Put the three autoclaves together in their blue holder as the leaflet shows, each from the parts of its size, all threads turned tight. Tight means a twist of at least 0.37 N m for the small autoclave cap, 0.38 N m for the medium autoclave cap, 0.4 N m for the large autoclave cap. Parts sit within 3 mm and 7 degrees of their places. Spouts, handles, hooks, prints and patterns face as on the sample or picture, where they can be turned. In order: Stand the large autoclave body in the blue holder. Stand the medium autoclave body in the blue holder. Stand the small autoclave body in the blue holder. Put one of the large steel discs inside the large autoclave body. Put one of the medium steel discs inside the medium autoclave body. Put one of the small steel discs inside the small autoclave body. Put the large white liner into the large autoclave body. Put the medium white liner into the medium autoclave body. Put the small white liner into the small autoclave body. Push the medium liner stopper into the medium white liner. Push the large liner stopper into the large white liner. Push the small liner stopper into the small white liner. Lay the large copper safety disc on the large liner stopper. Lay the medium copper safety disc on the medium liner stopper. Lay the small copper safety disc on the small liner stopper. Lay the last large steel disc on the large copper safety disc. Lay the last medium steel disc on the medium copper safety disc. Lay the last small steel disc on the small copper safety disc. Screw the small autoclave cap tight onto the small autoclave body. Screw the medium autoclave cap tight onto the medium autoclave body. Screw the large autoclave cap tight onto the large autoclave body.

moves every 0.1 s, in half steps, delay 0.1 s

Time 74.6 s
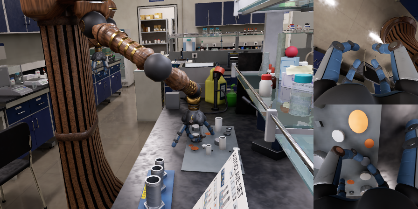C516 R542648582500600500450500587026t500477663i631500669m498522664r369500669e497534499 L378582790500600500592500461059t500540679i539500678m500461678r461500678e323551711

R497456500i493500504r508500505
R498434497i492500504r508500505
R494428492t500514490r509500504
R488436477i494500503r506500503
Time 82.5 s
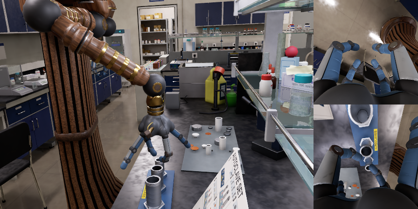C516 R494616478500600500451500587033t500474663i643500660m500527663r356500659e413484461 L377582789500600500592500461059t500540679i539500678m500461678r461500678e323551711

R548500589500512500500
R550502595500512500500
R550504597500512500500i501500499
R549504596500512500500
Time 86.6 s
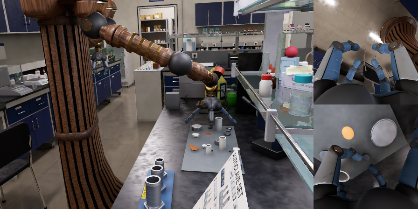C516 R574644629500600500513500599033t500474663i645500657m500527663r356500659e521539546 L378582790500600500592500461059t500540679i539500678m500461678r461500678e323551711

hold
R498498497
R496498495
hold
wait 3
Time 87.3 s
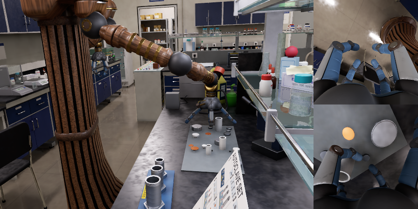C516 R574644628500600500513500599033t500474663i645500657m500527663r356500659e521539546 L378582790500600500592500461059t500540679i539500678m500461678r461500678e323551711

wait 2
R497510500
R497522500e500506510
R497522500
R499514498
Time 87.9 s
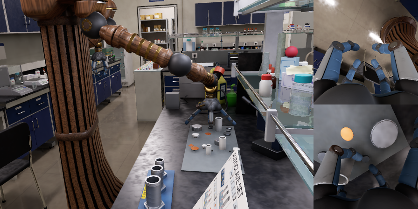C516 R574648629500600500513500599033t500474663i645500657m500527663r356500659e521540547 L378582790500600500592500461059t500540679i539500678m500461678r461500678e323551711

R499508498
hold
hold
R498498497
hold
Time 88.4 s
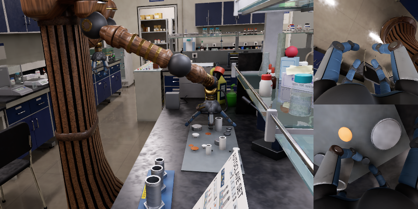C516 R574649629500600500513500599033t500474663i645500657m500527663r356500659e521541548 L378582790500600500592500461059t500540679i539500678m500461678r461500678e323551711

hold
hold
Rt500505500m500495500r498500498
hold
Rt500505500m500495500
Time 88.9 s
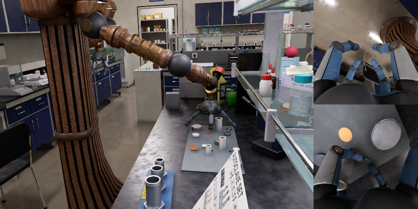C516 R574649628500600500513500599026t500478663i645500657m500524663r356500660e521541547 L378582790500600500592500461059t500540679i539500678m500461678r461500678e323551711

Rt500505500m500495500r498500498
Rt500505500m500495500
Rt500505500m500495500
Rt500502498i500500501m500496497
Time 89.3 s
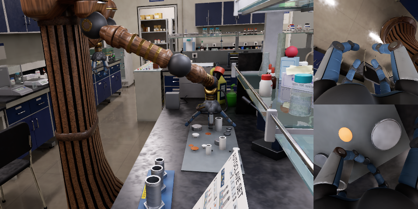C516 R574649628500600500514500599019t500482664i645500657m500520664r357500660e521540547 L378582790500600500592500461059t500540679i539500678m500461678r461500678e323551711

Rt500507494i497500503m500488491r501500500
Rt500511490i492500506m500482485r504500503
Rt500513490i492500506m500480485r507500505
R499498498t500514490i492500506r506500504
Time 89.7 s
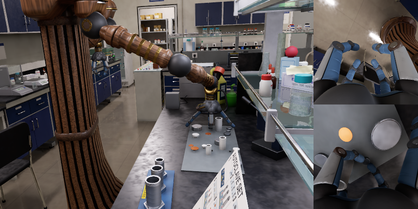C516 R574649628500600500514500599019t500481663i638500663m500520663r366500668e521540547 L378582790500600500592500461059t500540679i539500678m500461678r461500678e323551711

R499494498i492500506r504500503
R496486498i492500505r502500502
R496474498i492500505r501500500
R499454498i492500505
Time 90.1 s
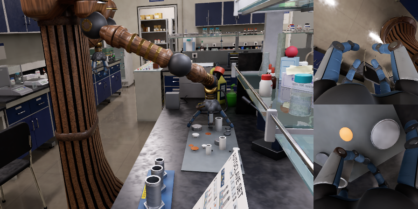C516 R574646628500600500513500599019t500482664i630500669m501520663r371500671e521539546 L378582790500600500592500461059t500540679i539500678m500461678r461500678e323551711

R499430498i492500505r502500501e511464484
R498418497t500514489i492500504m498480485r507500504e512456479
R494418489500496500500i491500504e511456474
R484438475500492500500
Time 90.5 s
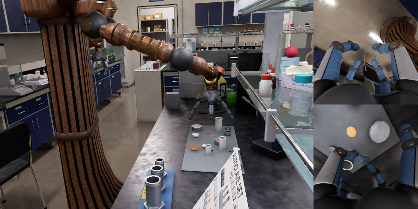C516 R574630628501600500512500599019t500482664i619500675m501520663r376500674e523531541 L378582790500600500592500461059t500540679i539500678m500461678r461500678e323551711

R472462456500490500500i496500502r504500502
R461480434500490503500
R451490417500488503500
R445494409500488500500r502500501e460486410
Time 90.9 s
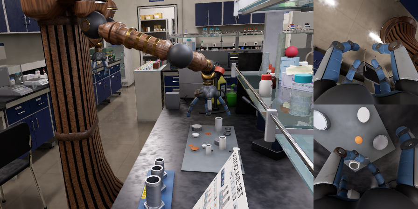C516 R566624614500600500504500600019t500482664i616500677m501520663r380500675e518528525 L378582790500600500592500461059t500540679i539500678m500461678r461500678e323551711

R442496406500488500500e456484411
R443496407500488503500e451484414
R444496407500488503500e446486418
R445496406500488503500e442482419
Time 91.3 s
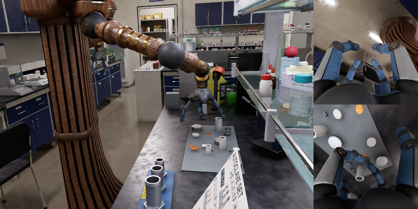C516 R553623594501600500495500600019t500482664i615500677m501520663r381500676e506524505 L378582790500600500592500461059t500540679i539500678m500461678r461500678e323551711

R445496406500488503500e438482424
R444496407498488501500e435476426
R444496407498488501500e432472429
R445496409500488500500e427472432
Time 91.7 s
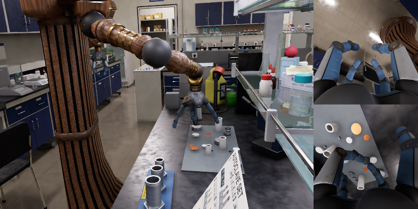C516 R541623573501600500485500599019t500482664i615500677m501520663r381500676e491519488 L378582790500600500592500461059t500540679i539500678m500461678r461500678e323551711

R445496409500488500500e425468436
R444494407500488503500
R444494407500488503500
R445496409498488501500
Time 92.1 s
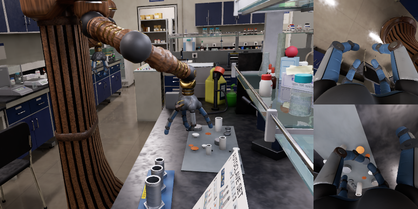C516 R529622553500600501476500597019t500482664i615500677m501520663r381500676e473512474 L378582789500600500592500461059t500540679i539500678m500461678r461500678e323551711

R443496410498488501500
R444494412500488500500
R445494409500488500500t500514488m497480485r501500500
R445496409498488501500e416452471
